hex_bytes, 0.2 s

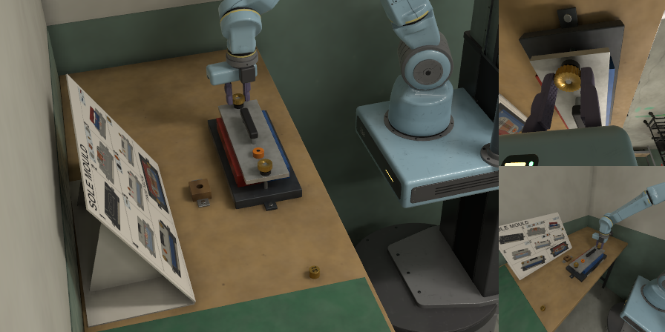R -58 1018 1560, -1 100 0, 95 1 31, 28. Base. Camera 1106, -3 62 79, 100 4 0

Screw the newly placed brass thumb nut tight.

7BE7F48018097F7CF5AD2800800800
